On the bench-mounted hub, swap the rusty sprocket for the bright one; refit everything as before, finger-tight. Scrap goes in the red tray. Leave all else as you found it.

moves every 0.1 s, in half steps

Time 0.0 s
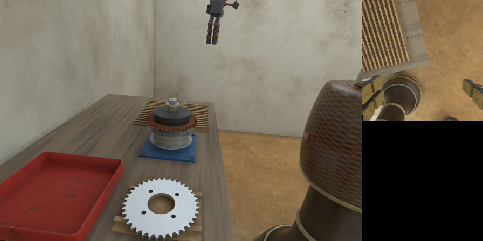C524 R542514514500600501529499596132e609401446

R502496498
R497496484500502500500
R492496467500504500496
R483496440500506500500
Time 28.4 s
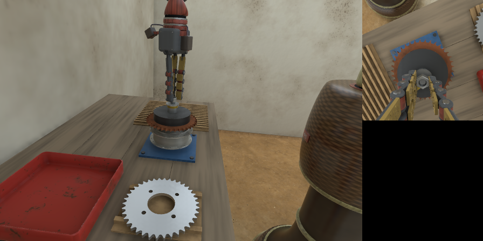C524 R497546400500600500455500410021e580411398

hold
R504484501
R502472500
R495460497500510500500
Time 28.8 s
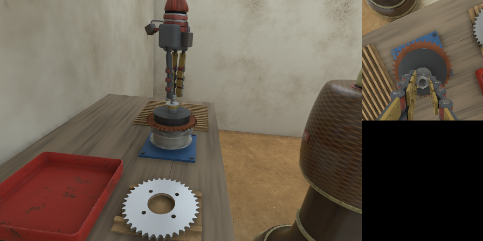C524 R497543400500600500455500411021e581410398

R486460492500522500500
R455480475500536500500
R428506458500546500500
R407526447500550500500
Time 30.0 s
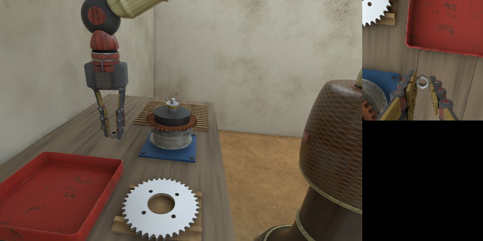C524 R457570378502600500400502498021e553453387

R500598498501536504500
R505574503499520504500
R505550503
R503524504
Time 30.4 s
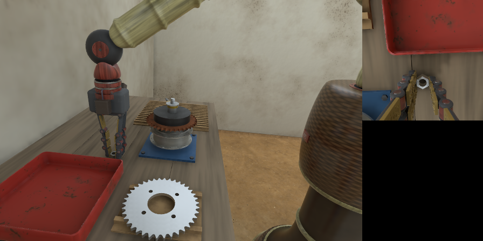C524 R457585377500600500401500510021e550464386

R504512501
hold
hold
R504496501
hold
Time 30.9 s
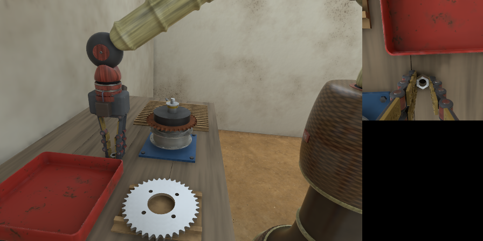C524 R457585377500600500401500510021e550465386

hold
hold
R504496501500500500511
hold
hold
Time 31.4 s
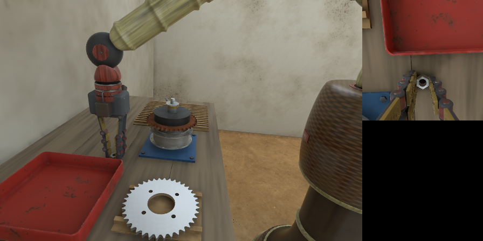C524 R457585377500600500401500510021e550465386

R502496502
hold
hold
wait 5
R504494501
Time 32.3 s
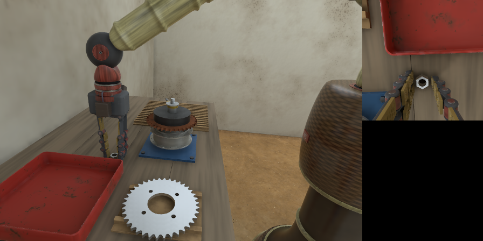C524 R457585377500600500401500510032e550465386

hold
hold
R504496499
hold
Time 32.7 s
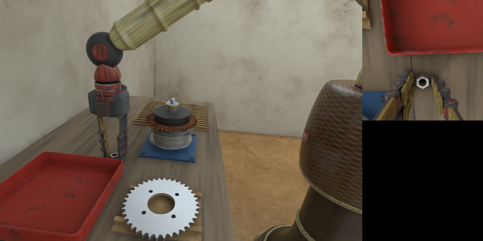C524 R457585377500600500401500510033e550465386

R504490501
R505474503
R505450503
R504420501500496500500
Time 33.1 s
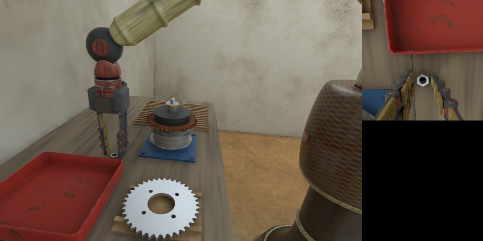C524 R457581377500600500401500510033e551461386

R509398505500492500505
R518386509500484500500
R534388518500478500509
R550396528500476500500
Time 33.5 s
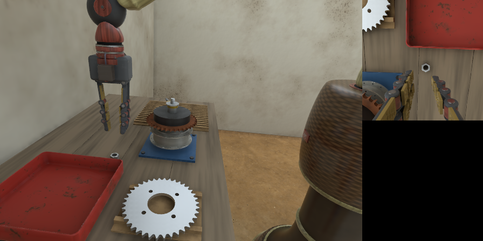C524 R461560379499600500400499500034e556444387

R565408537500476498511
R581424545500478498500
R590438551500478498503
R595446554500478498500
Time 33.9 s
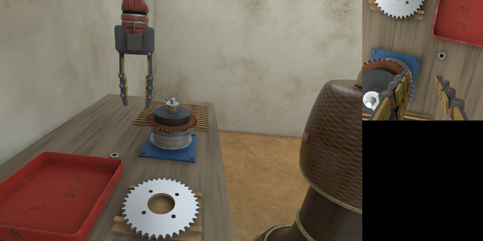C524 R475545387499600500401499485048e568424392

R597452554500478498504
R599460554502476498500
R588482548502476498500
R559522532502480498500
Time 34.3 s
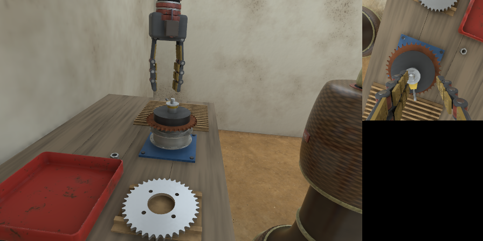C524 R494538397499600500405499469052e582409397

R529556517499486496500
R509558506500492498500
R502540502
R504516501
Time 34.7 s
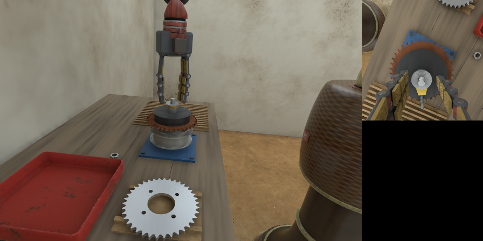C524 R497549400500600500407500462052e579413398

R506502501
R506496501500500500500
hold
hold
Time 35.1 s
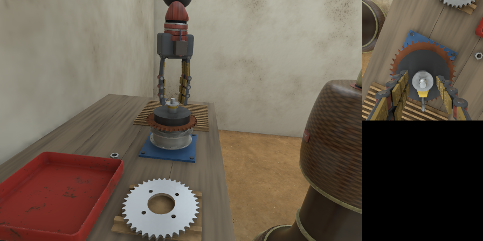C524 R498549399500600500407500462052e579413398

R500498502500500500482
hold
hold
hold
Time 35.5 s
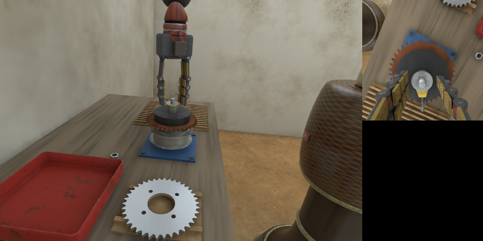C524 R497549400500600500407500462051e579413398

hold
hold
hold
hold
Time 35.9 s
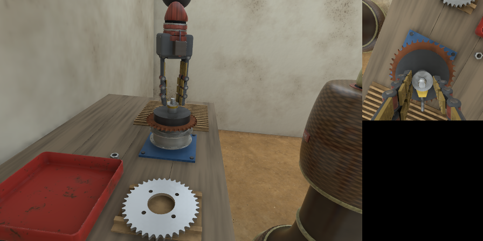C524 R497549400500600500407500462038e579413398

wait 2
R504484501
R504472501
R502464502
R505464503
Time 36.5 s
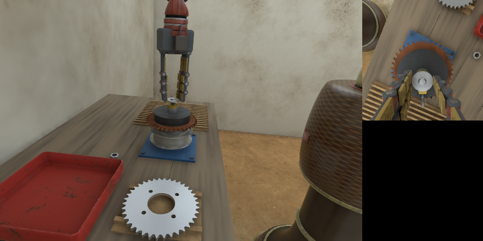C524 R497545400500600500407500462038e581411398

R511462516500506500500
R524464534500514500500
R541484560500518500500
R554510578500520498500
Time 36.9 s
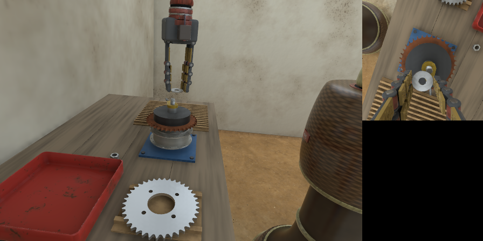C524 R501540406500600500405500469038e586407401

R560526587500520498500
R558530587500520500500
R558534585502520500500
R557544581502520500500
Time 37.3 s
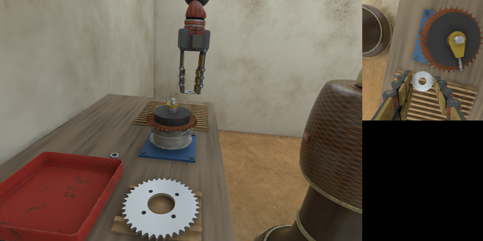C524 R513546423500600499401500483038e589406409

R551560570502522500500
R543576559502524500500
R532590543502524500500
R522596531502522500500
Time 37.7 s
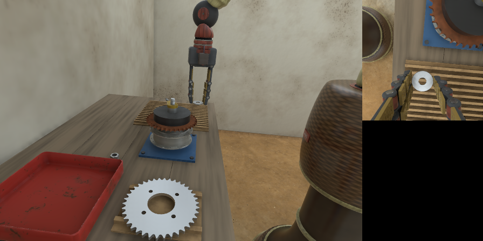C524 R521561435500600499400500499038e586412417

R513594516502520500500
R507584505502516502500
R502564500500510502500
R502542500
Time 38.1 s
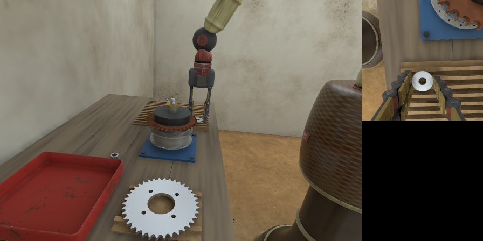C524 R523579437501600500401501510038e579423420

R502520500
R502510500
hold
hold
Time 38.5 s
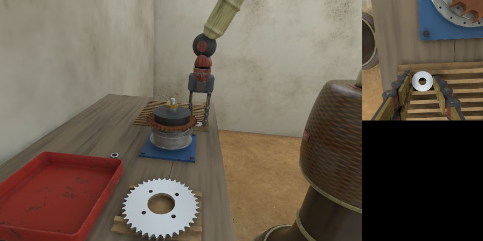C524 R523582437500600500401500511038e577425421

hold
hold
R502498502500500500514
hold
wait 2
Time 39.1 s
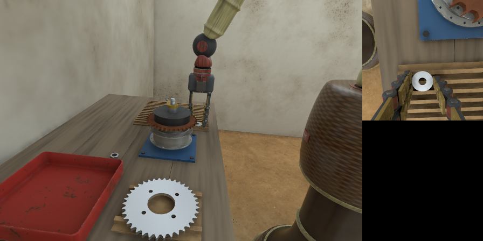C524 R523582437500600500401500511039e577425421

hold
hold
hold
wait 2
R502498500
